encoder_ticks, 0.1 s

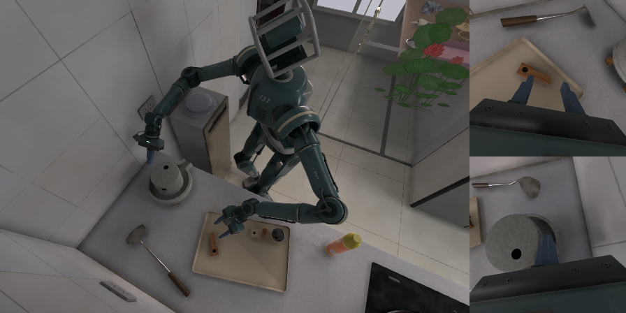R joints 77 20 -84 63 -95 46 -9, 662 -27 182, 42 49 -77, 75 -66 -1, 0. L joints 71 84 -106 118 -161 35 77, 450 383 101, 69 0 -72, 1 -100 1, 54. Torso joints 439. Base. Camera 468 629 1101, -19 -49 -85, -93 36 0
2929,2276,1091,2762,967,2575,1945,0,2851,3001,839,3392,211,2449,2926,54,439,0,0,2048

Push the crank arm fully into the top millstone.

2929,2276,1091,2761,967,2575,1945,0,2825,3056,825,3300,244,2250,2802,54,439,0,0,2048
